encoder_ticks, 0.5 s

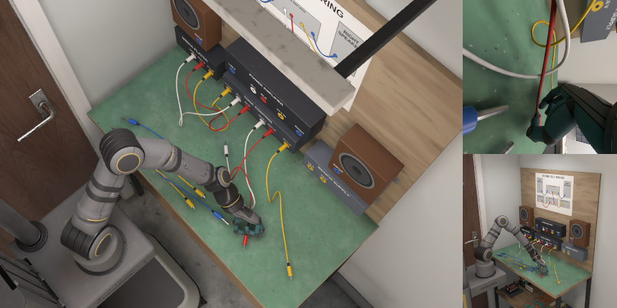R joints -17 39 -36 115 127 -34 -103, 393 -243 7, -46 -34 -82, 59 -81 0, 10, tips 15 23 90, 15 55 92, 5 36 62. Torso joints 539. Base. Camera 86 -510 1593, 26 28 -92, 73 -68 0
1860,2491,1635,3358,3490,1665,871,10,15,23,90,15,55,92,5,36,62,539,0,0,2048

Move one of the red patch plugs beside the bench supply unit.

1860,2495,1635,3358,3489,1668,875,2,15,29,90,15,50,92,5,36,61,539,0,0,2048
